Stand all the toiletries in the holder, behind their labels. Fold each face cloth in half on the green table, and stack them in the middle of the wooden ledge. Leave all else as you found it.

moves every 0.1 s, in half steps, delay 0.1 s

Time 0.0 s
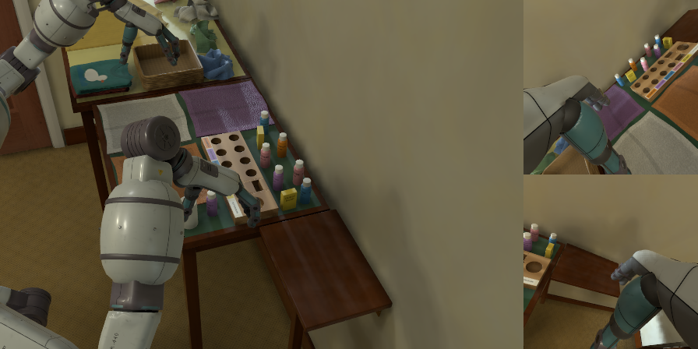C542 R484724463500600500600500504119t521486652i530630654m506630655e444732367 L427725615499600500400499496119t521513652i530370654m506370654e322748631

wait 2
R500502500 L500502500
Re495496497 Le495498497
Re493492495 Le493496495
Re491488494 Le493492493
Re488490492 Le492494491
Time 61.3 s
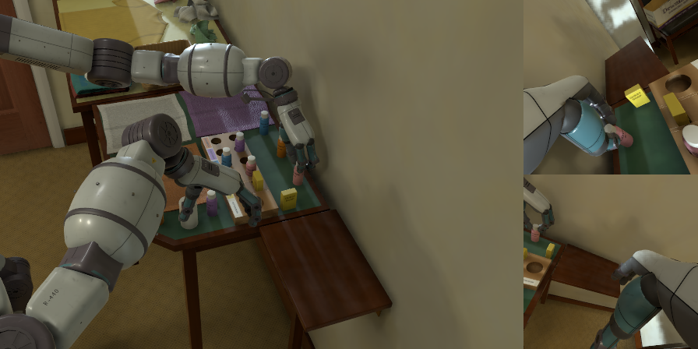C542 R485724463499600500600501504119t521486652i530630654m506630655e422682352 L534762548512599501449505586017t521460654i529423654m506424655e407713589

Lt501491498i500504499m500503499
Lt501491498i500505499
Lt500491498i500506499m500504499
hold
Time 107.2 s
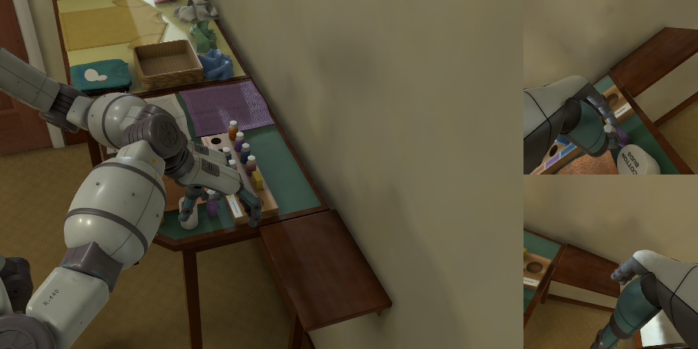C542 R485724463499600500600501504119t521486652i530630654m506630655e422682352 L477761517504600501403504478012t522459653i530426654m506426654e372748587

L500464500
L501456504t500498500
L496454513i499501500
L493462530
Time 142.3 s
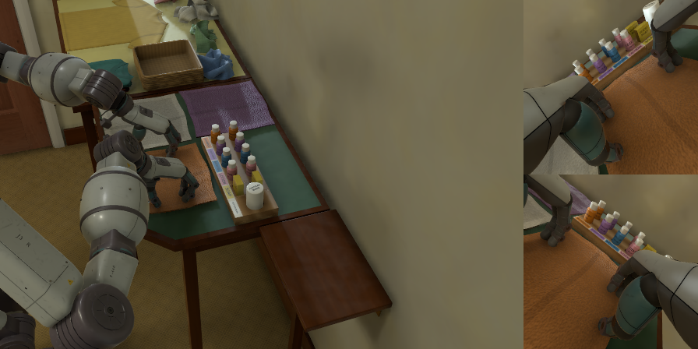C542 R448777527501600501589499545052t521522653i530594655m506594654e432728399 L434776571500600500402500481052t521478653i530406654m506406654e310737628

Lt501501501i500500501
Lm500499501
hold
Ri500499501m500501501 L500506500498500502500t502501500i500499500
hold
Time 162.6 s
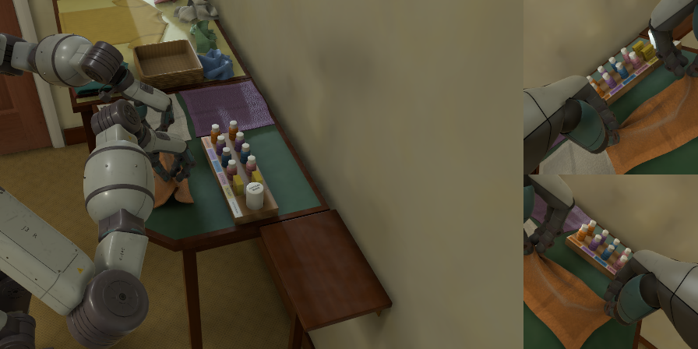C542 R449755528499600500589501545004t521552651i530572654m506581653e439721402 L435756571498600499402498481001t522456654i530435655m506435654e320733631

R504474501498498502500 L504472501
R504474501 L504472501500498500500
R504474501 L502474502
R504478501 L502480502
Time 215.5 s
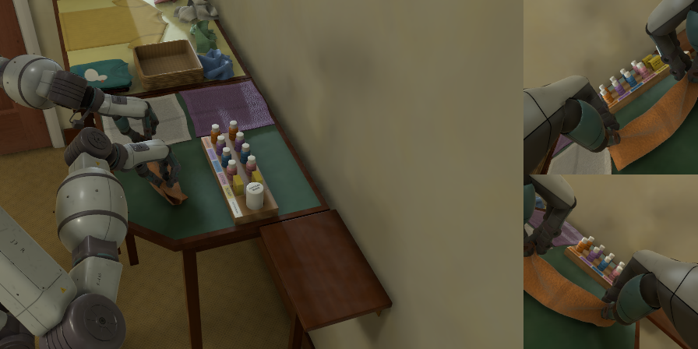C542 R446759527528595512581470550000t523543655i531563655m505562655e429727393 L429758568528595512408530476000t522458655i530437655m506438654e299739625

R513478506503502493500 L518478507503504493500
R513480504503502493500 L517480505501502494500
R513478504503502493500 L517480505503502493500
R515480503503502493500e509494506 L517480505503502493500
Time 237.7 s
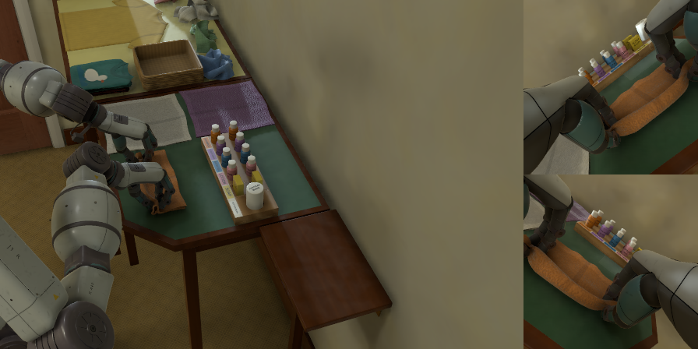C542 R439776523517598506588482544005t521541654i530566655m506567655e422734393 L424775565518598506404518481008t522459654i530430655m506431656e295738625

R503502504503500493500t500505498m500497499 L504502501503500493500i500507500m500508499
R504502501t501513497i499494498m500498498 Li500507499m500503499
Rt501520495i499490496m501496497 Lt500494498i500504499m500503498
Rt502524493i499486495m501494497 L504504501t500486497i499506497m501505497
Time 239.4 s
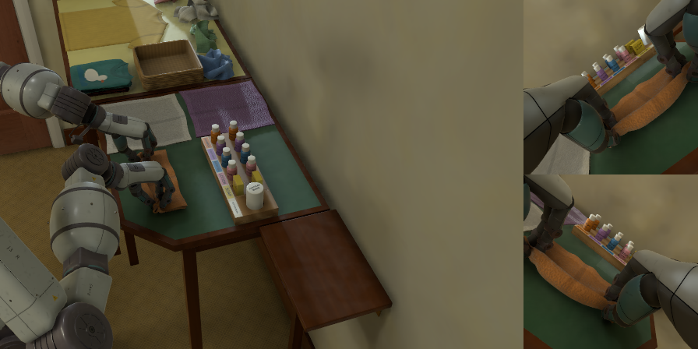C542 R441774524521597507587478544002t522542654i530565655m506564655e422734393 L426774565522597507405523481003t522458654i530435655m505435656e294738625

R509472502501498496500e513490502 L511472502502500498500
R511466502501500496500e515488503 L513466504501500496500
R513462502501500494500e515486501 L517462503501500496500
R517456503502500491500e515488501 L519456503503500493500
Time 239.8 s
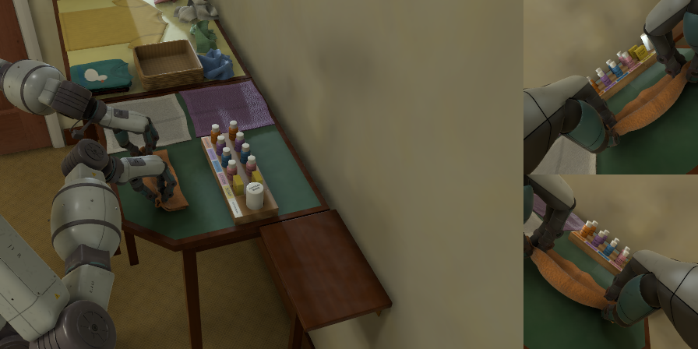C542 R442770524524597508586475545002t522543654i530565655m506564655e424732393 L428769566524597508405525482003t522458654i529435655m505435656e296738625

R519452503502500489500e515488501 L520452500504500491500
R522446500504500489500e516486499 L523446502504500489500
R528440499504500489500e518480499 L529442501504500487500
R534438496504500489500e519474492 L533440494504500489500
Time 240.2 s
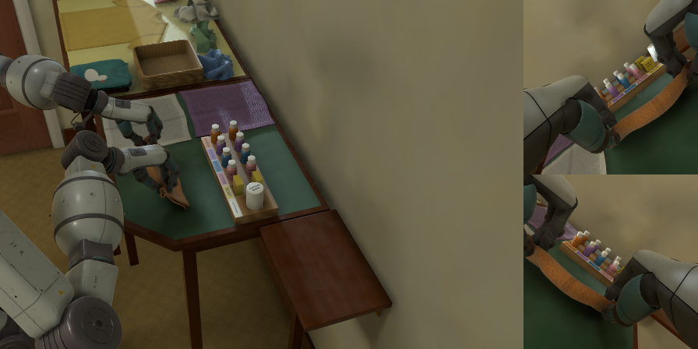C542 R446760524530595510584469544002t522543654i530565655m506564655e427730393 L432760566529595510406531483002t522458654i529435655m505435656e300738626

R539436491504500489500e520468486 L540436486504500489500
R547434481504500489500 L547434481504500489500
R552434472504500489500 L552434474504500489500e575522479
R555432467504500489500 L557432469504500489500
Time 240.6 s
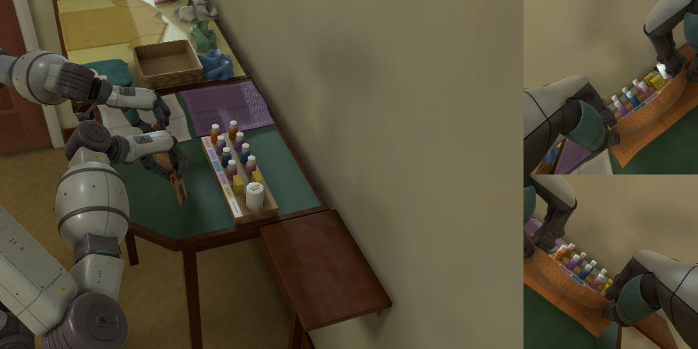C542 R456745522538592513581461543002t522543654i530565655m506565655e432721389 L441745564537592513410539483002t522457654i529434655m505434656e314742623

R558434462504500491500 L558434464504500491500
R562438462502500491500 L562438460504500491500
R565440459502500491500e506440448 L565440457504500489500
R569450454502500491500e499440443 L569450454502500491500
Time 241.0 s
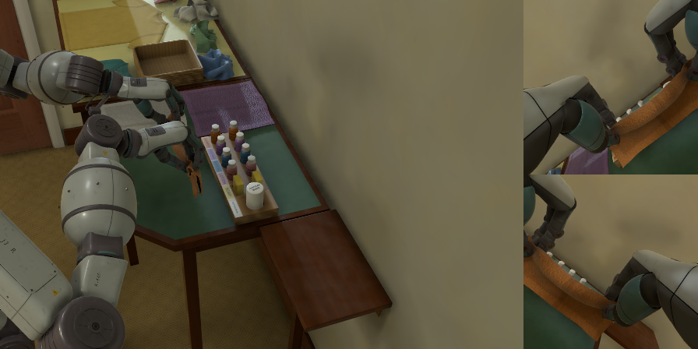C542 R466734516543589514579455542001t522543654i530565655m506565655e433714382 L452734558543589515412545484002t522457654i529434655m505434656e328746617

R572458450504500491500e490440439 L571458454502500491500e595510455
R575468447 L573468447503500493500e593506452
R577476447503500495500 L577478447503500493500e588504449
R579486446 L579488444e581504444
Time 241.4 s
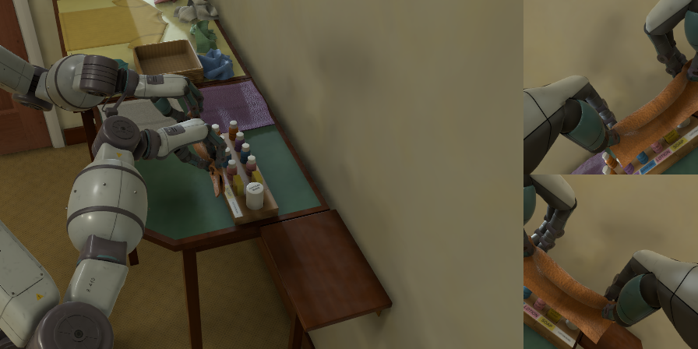C542 R480725506548586516576450541001t522543654i530565656m506565655e432702371 L466725548547587516414549485002t522457654i529434655m505434656e347748608

R579498444501500496500 L579498446501500496500e573504445
R581498442 L579498444e569500444
R579502442501498496500 L579502444501500496500e565498445
R581500444 L581500444e563494445
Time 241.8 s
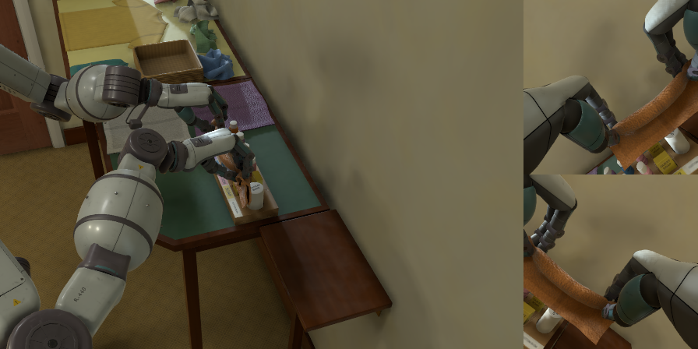C542 R496724495550585516575449541001t522543654i530565656m506565655e427694361 L482723537549585517415551486002t522457654i529434655m505434656e363748596

R579502444504500497500 L579504446499502496500e559494448
R581500444504500497500 L579502444499502496500e559490448
R579504442501500496500 L579504444501500496500e557488446
R581500442501500496500 L579502444501500496500e557482444
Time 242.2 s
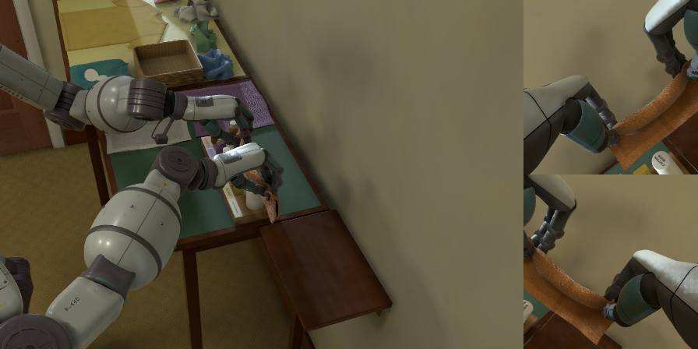C542 R512724484551584517574447541001t522543654i530565656m506565655e424688355 L498724526550585517416553486002t522457654i529434655m505434656e376747585

R579502442 L579502446501500496500e553482445
R579502444502500498500 L579504446501500496500e551480446
R579502446501500496500 L582504448501500494500e549478446
R580510450501500496500 L578514450e543480449
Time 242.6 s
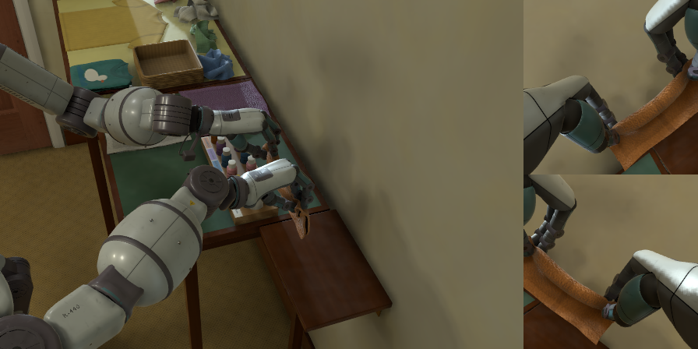C542 R528724473552583518573445541001t522543654i530565656m506565655e422684353 L514724515552583519417555487002t522457654i529434655m505434656e388743574

R577520455501500496500 L575524455499502496500e538482454
R571532464 L571534464499502496500e531484459
R564538472 L566540473e524486465
R555546481 L556548483e521484480
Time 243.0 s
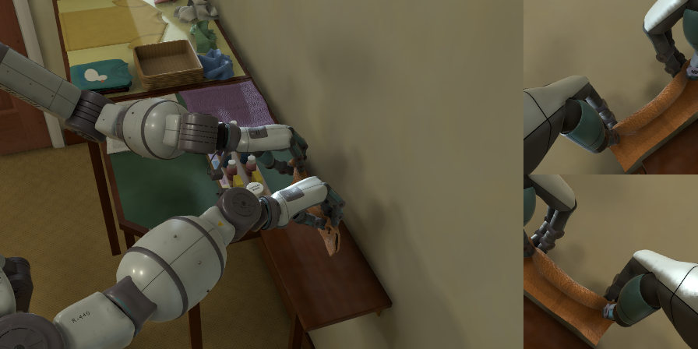C542 R544728463554582518572444540001t521543654i530565656m506565655e424684354 L529727505554582519418556487002t522457654i529434655m505434656e396738563

R548550487 L547550489e525474501
R539548492 L540550498e520476508
R534546496 L535548501e515484501
R528542499 L529546501e513486504
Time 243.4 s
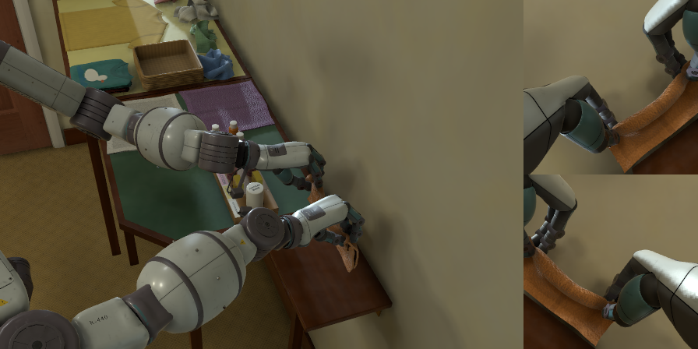C542 R554737460554582518572443540001t521543654i530565656m506565655e427689358 L540736502554582519419557487002t522457654i529434655m505434656e401733561

R526538497 L524540499e516480511
R522530498 L521534502e514482508
R518528499 L517530503e508490498
R514522499 L514524499e508492498
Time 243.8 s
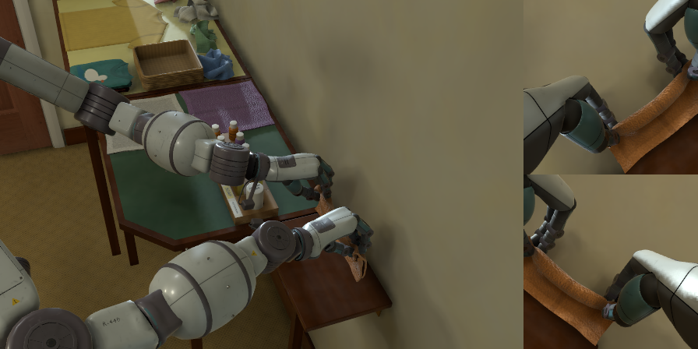C542 R559745460554582518572443540001t521543654i530565656m506565655e429694362 L545745502555582519419557487002t522457654i529434655m505434656e404730562

R510518500 L510518500e511488502
R508510498 L508512500e512486508
R506506499 L504506501e510484510
L502504500e507490507
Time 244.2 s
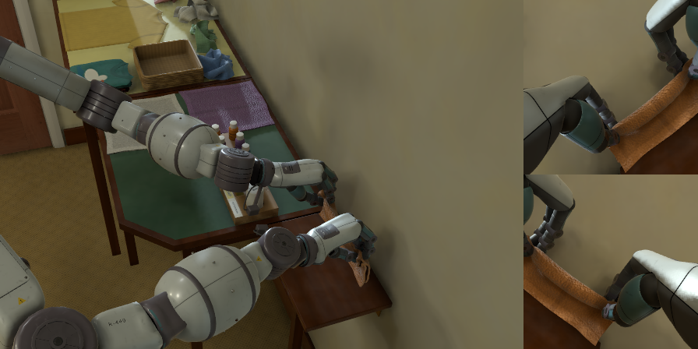C542 R562749460554582518572443540001t521543654i530565656m506565655e430696365 L548749502555581519419557487002t522457654i529434655m505434656e406727563

hold
hold
hold
hold
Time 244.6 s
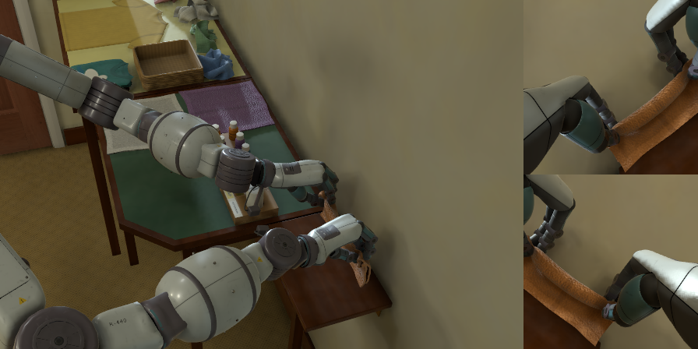C542 R562749460554582518572443540001t521543654i530565656m506565655e430696365 L548749502555582519419557487002t522457654i529434655m505434656e407727563

hold
hold
hold
R502502502 L502502500
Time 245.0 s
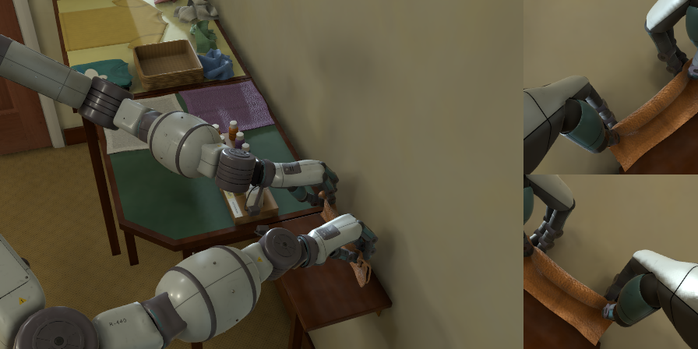C542 R562749460554582518572443540001t521543654i530565656m506565655e430696365 L548749502555582519419557487002t522457654i529434655m505434656e407727563

R505504503502500498500 L504504501
R509506504 L509508502500500498500
R513510504501502496500 L511510504501500496500
R517514505503502493500 L515516503501500496500e506494497
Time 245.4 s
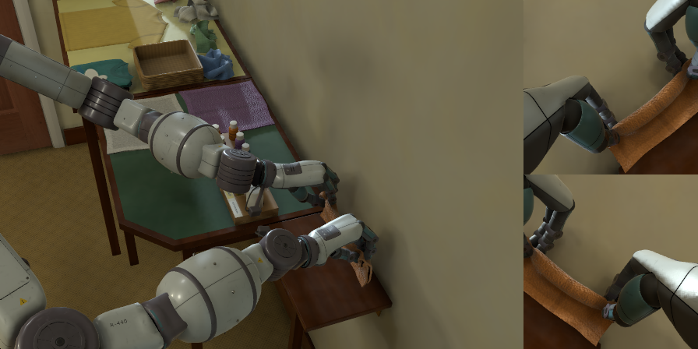C542 R563750460555581519571442540001t521543654i530565656m506565655e430698366 L549750502555581519419558487002t522457654i529434655m505434656e407727563

R517524505 L515522505503500495500e510488498
R515526503503500495500 L515524505501498496500e510486500
R509526502502500498500 L509528502e508490500
R500532498500500500500 L502528500498500500500e502498500
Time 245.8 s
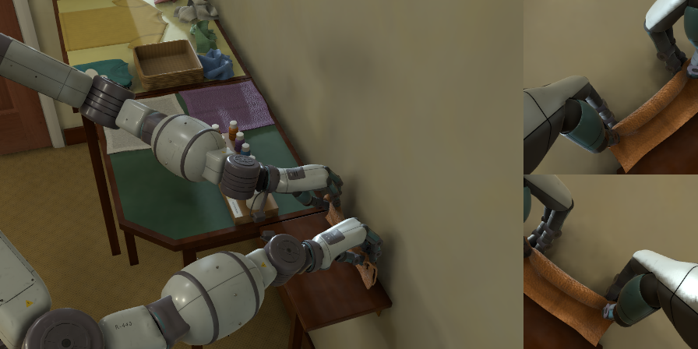C542 R567754461558579520569439538001t521543654i530565656m506565655e429706370 L552754503558579520421560487002t522457654i529434655m505434656e409724562

R493526497498500502500 L494526499498500502500e498504500
R487522496497500505500 L487522496497500507500
R483520495498500509500 L482522493498500509500
R480516494498500511500 L480516492498500511500
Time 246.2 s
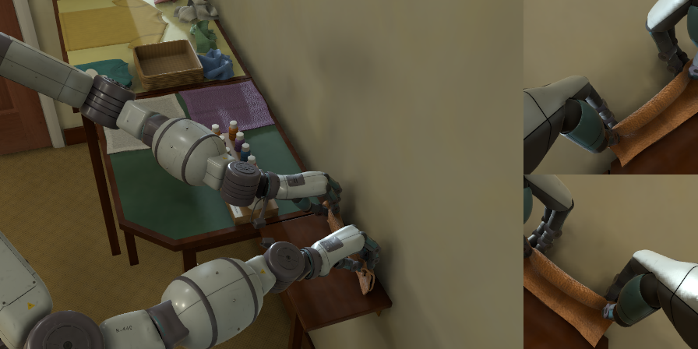C542 R565759461556580519571441539001t521543654i530565656m506565655e429706370 L551759503556581519420559487002t522457654i529434655m505434656e408725562

R478516492496500511500 L478518492496500511500
R476518492496500511500 L476516492496500511500
R478516490496500511500 L476516492496500509500
R478518492496500511500 L478516492496500511500
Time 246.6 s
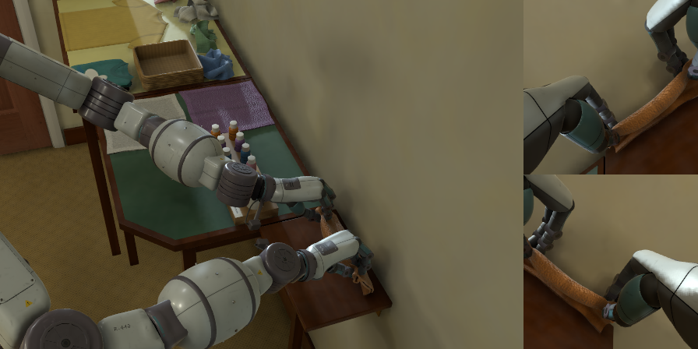C542 R560763459550585517575447540001t521543654i530565656m506564655e429701367 L546763501549585517416552485002t522457654i529434655m505434656e406727562

R480516494496500511500 L480520494496500513500
R480518494496500513500 L482518493496500513500
R482520493496500513500 L482520493496500513500
R483522495495500515500 L483520495494500513500
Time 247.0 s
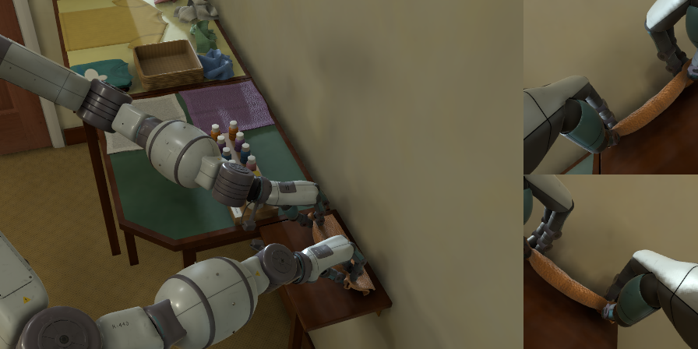C542 R556767458543589515579455541001t521543654i530565655m506564655e430696365 L542767499542589515412544484002t522457654i529434655m505434656e405729562

R483522495495500517500 L483520495495500515500
R485520495493500518500 L485522497493500518500
R487522494493500518500 L487522494494500520500e506492497
R489520496493500518500 L489520496493500518500e511486502
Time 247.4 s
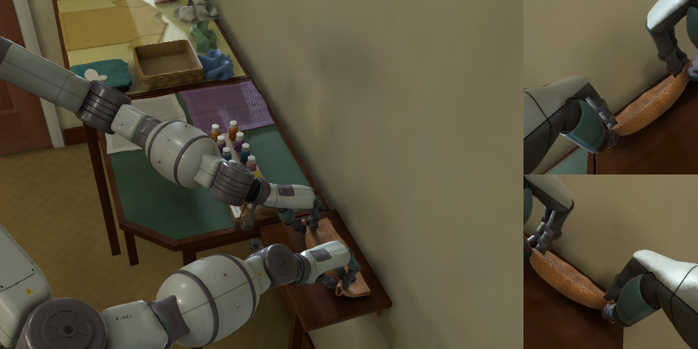C542 R553771457535593512583463542001t521543654i530565655m506564655e432692365 L538771498534593512408536483002t522457654i529435655m505435656e405729562

R491514496495500517500 L491514496495500515500e513480506
R493510497496500513500t502523492 L494512499496500511500e514482508
R496506499498500509500m500494497e513480506 L498506500497500507500t501478493e512482508
L498504500499500504500e507490507
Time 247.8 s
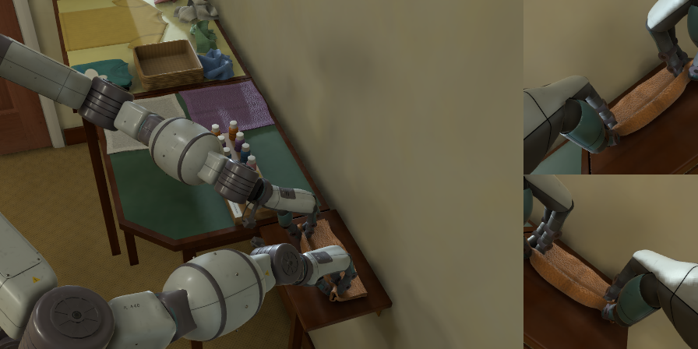C542 R550774455525596509586474544001t521543654i530565655m506564655e436687367 L536774497524597508405526482002t522457654i529435655m505435656e407726563

hold
hold
hold
hold
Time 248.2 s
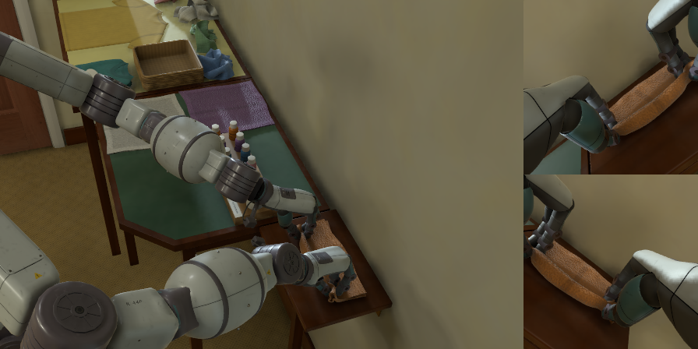C542 R550775455523597508587476544001t521543654i530565655m506564655e437685367 L536775497523597508405524482002t522457654i529435655m505435656e408725563

L500502500m501509496
R500500500498500502500t502519494i499489496m500497498 L500502500498500502500t501482494i500510496m501506497
R498500498499500504500t501504497i499505499m500510500 L498502500499500504500t500497498i501494500m500492499
R498500498497500507500t500486499i500524501m500524500 L496500499497500507500t499514500i501482501m500481500
R495502497497500507500t500479499i500524500 L496502499497500507500t499520499i500477500m500475499
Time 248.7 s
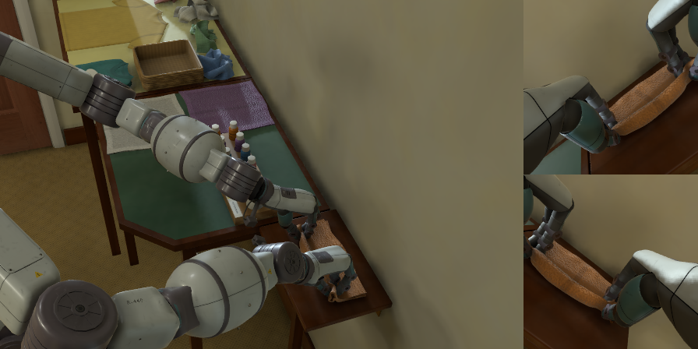C542 R550775455522597508587477544002t521543654i530566656m506566654e437685367 L535775497521597507404522482003t522457654i530434655m506433655e408725563

R498500498497500507500t500477500i500519499 L496500499497500507500t499522500i500480499m500478499
R495500497497500507500t500488500i500511499m500511500 L496500499499500506500t500512500i500485499
R495500497499500506500t500497500m500507500 L493500497497500507500t500507500i500493500m500496500
R495500497499500506500i500503500 L494500499i500497500
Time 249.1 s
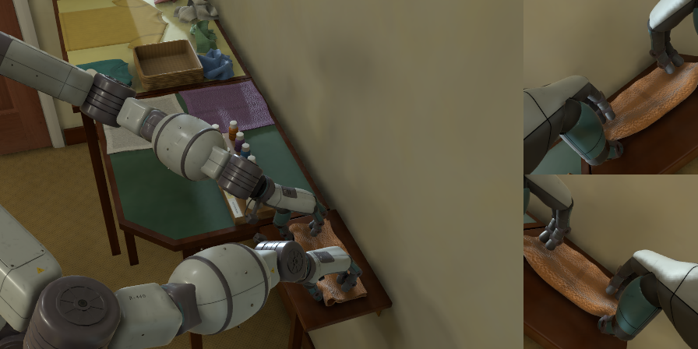C542 R549775455517598506588482544049t521522653i530591655m506590655e438682368 L534775497516598506403517481050t521477653i530408655m506406654e409724563

R495502497499500504500 L494502499499500504500
R496500499497500505500 L496500499499500504500t500499500
R493500497 L496500499499500504500
R495498497499500504500 L494500499499500504500t500498500
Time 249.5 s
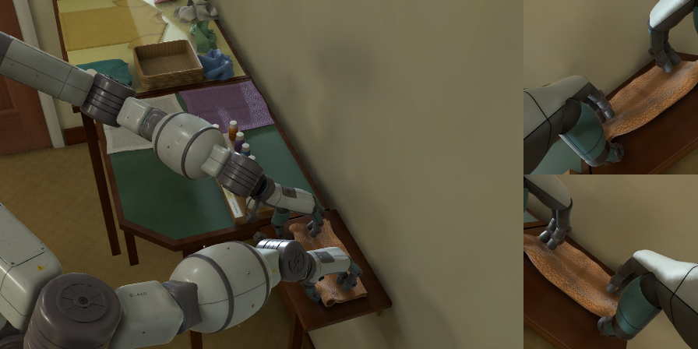C542 R547775454514599505588486544050t521522653i530593655m506593655e439681368 L533775497513599504403514481052t521479653i530407655m506407654e409724563

R495500497 L494500499
R496500499 L494500499498500502500
R493502497498500502500 L494500499
R493500497 L494502499500500502500
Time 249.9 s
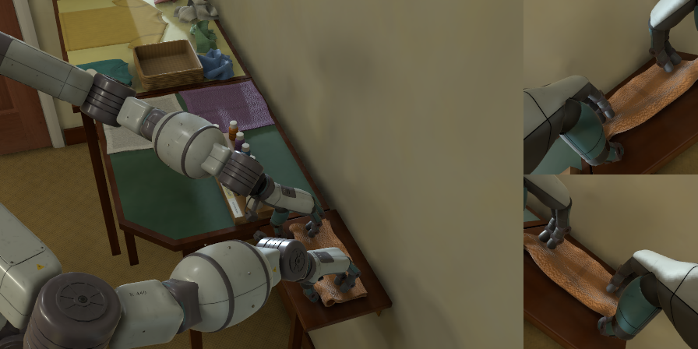C542 R546775454512599504589487544050t521522653i530593655m506593655e439681367 L531775497511599503403512481050t521478653i530407655m506407654e409724563

R495498497 L496500499500500502500
R495500497500500502500 L496500499
R495502497 L494500499498500502500
R494500499 L494500499
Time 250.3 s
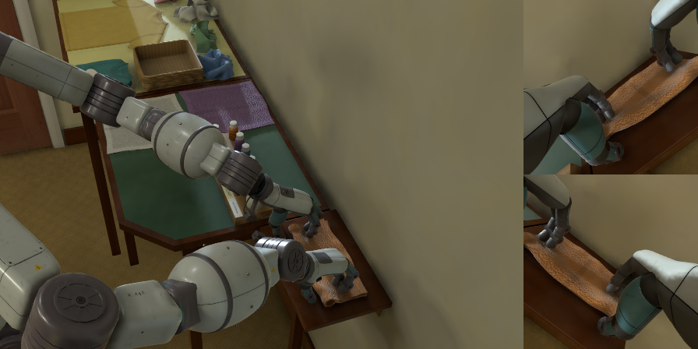C542 R545775453511599504589488545050t521522653i530593655m506593655e438680367 L530775496511599504402511481050t521478653i530407655m506407654e409724563

R494500499 L494500499
R496500499
R498500498 L496498501
R498496498 L498494500
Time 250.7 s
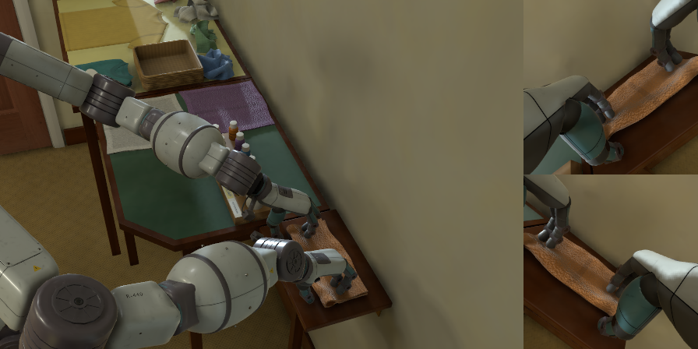C542 R544775453511599504589489545050t521522653i530593655m506593655e438680366 L529775496510599503402510481050t521478653i530407655m506407654e408725564

R498488498 L496490499
R496482499 L495484497
R493476497 L493478497
R491472496 L493472497e506490509
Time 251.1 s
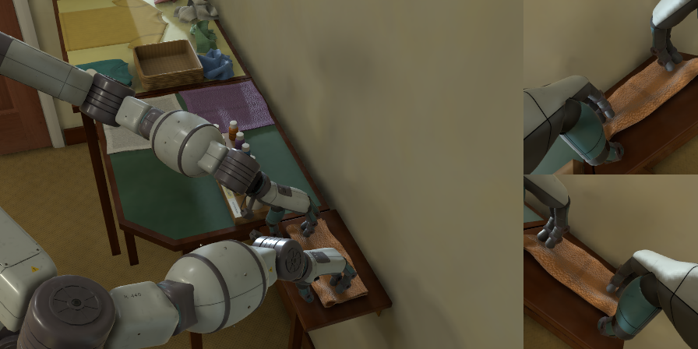C542 R544773452511599504589489545050t521522653i530593655m506593655e437679365 L528773496510599503402510481050t521478653i530407655m506407654e408725565

R493472495 L491472498e506488509
R494476499 L493474497
R494484499 L495482497
R496490499 L496490499
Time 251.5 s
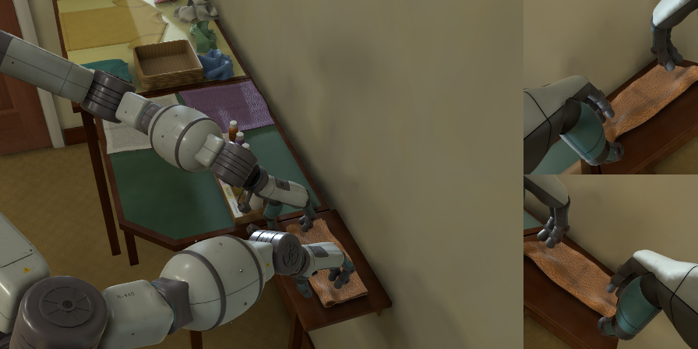C542 R542767452511599504589489545050t521522653i530593655m506593655e435676363 L527767495510599503402510481050t521478653i530407655m506407654e409723566

R498494498 L498494498
R500496500
hold
hold
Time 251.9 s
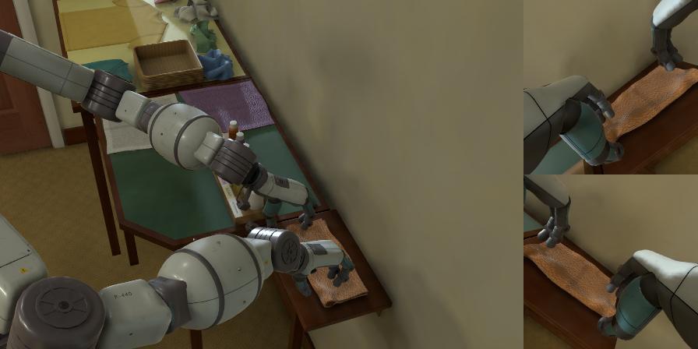C542 R542766452511599504589489545050t521522653i530593655m506593655e435676362 L527766495510599503402510481050t521478653i530407655m506407654e409723566

hold
R498494500t500501500i500499500 L498494498t500497500i500503500m500503500
R496486499t500506500i500496500m500498500 L496486499t500495500m500502500
R492474500t500502500i500498500e496482491 L493474497502500498500t500499500i500501500m500501500
R486464501500498500500t500503500i500498500 L489464498t500498500i500501500m500501500
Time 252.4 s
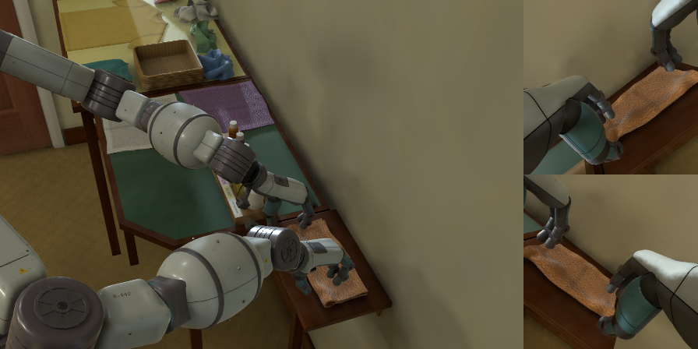C542 R541765451511599504589489545046t522525653i530591655m506593655e435676362 L526764495510599503402510481045t521475653i530409655m506409654e409723567

R481450506500498498500t499500500m500498500 L482452501502500498500t499500500
R474442511t499500500 L475440509502500498500t500499500
R464434523t500499500 L465432521502500498500e496488542
R454430537t501500500 L457428533e494486552
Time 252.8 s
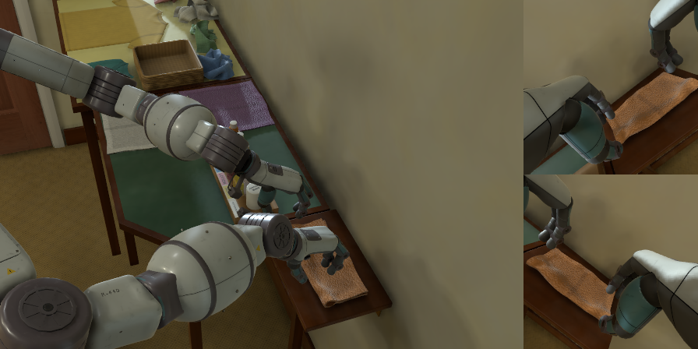C542 R536753454512599504588488545044t521526653i530590655m506590654e432671357 L521753496513599504403513481044t521474653i530410655m506410654e408722572

R445430553 L447430551e486488564
R439434567 L439434565501500504500e477492572
R437440575499500504500 L435440576499500504500e470492577
R434446580 L436444579499500504500e466492578
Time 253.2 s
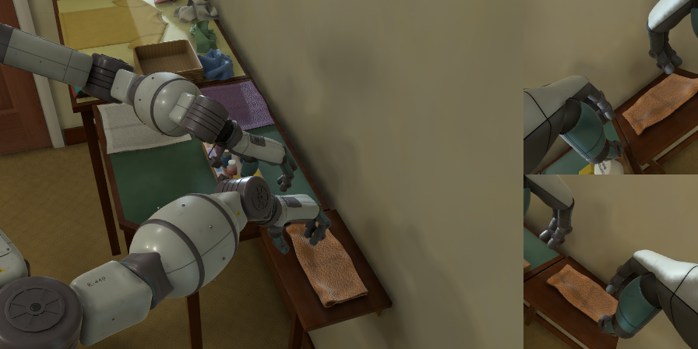C542 R524740466512599504588488545044t522526653i530590655m506590654e432668357 L510739508512599504403513481044t521474653i530410655m506410654e404720586

R433452584499498504500 L434454582499500504500e460494579
R431462586 L431462585499500506500e454496580
R431472588499500504500 L430472591e446498582
R432482592499500504500 L430482593e438498581
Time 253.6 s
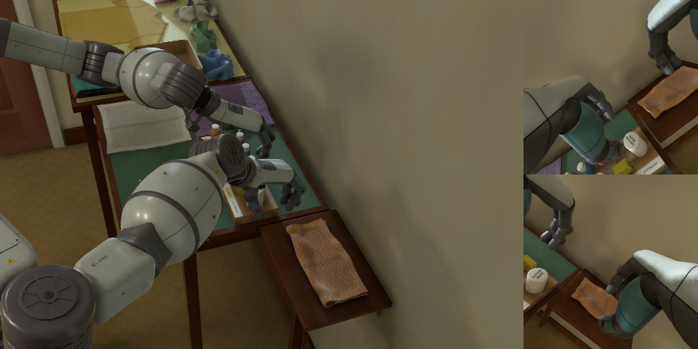C542 R512732480510599503588490546044t522526653i530590655m506590654e435667360 L498732523511599503402511481044t521474653i530410655m506410654e397719598

R433494594 L431494595499500506500e430500581
R433500594498500502500 L433502596e424498580
R431506595499500504500 L433504596e417496579
R431506595 L431506595499500504500e413494578
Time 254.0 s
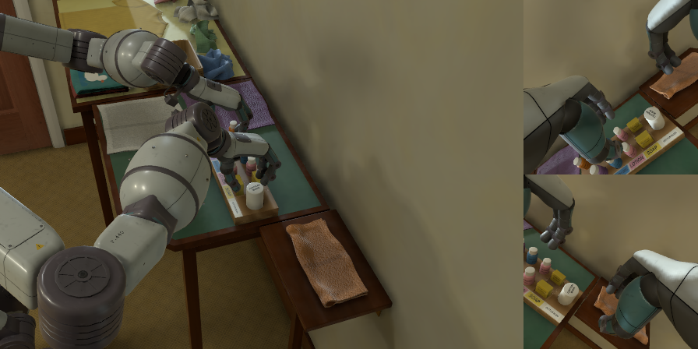C542 R497731501508600503589492545044t522526653i530590655m506590654e446670374 L483731544509600503402509481044t521474653i530410655m506410654e379719618

R431506595e548516578 L431506595e410490574
R431508595498500502500e547516585 L431508597499500504500e406484573
R433506596498500502500e544518591 L433506596499500504500e401478570
R433508594499500504500e541522596 L433506596e399472566
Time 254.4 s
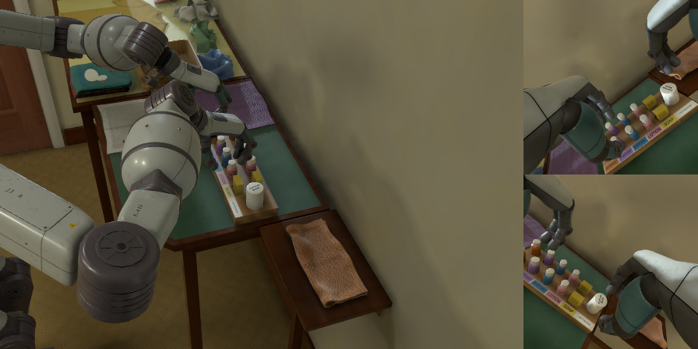C542 R483732520506600502589493545044t522526653i530590655m506590654e455674390 L469732563507600503402507481044t521474653i530410655m506410654e360716633

R433508594e538522601 L433506594499500504500e394468563
R431506595498500502500e534520605 L431508595e391462559
R431504595498498502500e529520610 L433504594e389452556
R431506595e523520612 L431506595498500502500
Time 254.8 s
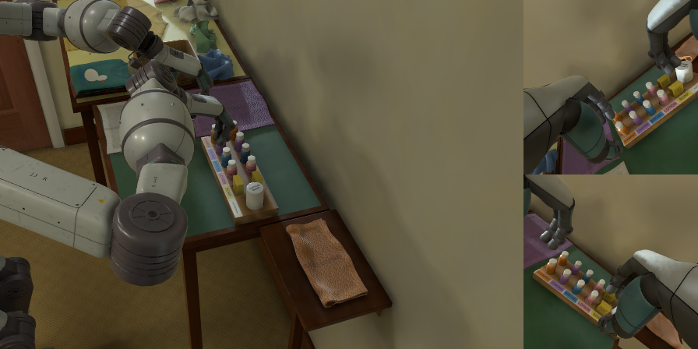C542 R471733537505600502589495545044t522526653i530590655m506590654e460677405 L457733579505600502402506481044t521474653i530410655m506410654e344711643

R433506594498500502500e520520614 L433506594499498504500
R433506594498500502500e514518617 L433504594
R433508594498500502500e508518619 L432506592498500502500
R433508594e502518618 L433506594498500502500
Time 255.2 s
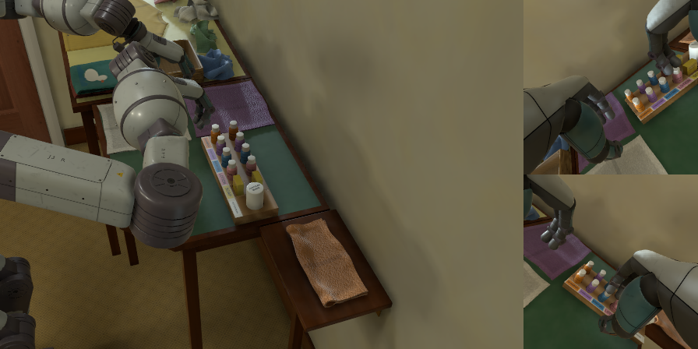C542 R456735558502600501589498546044t522526653i530590655m506590654e465682434 L442734600504600502402504481044t521474653i530410655m506410654e315695655

R430516593498500502500e495522615 L431516595
R432528590e488528610 L432526592499500504500
R435542584498500502500e481532601 L437542585
R437558577501498504500e476540590 L442558578496498503500
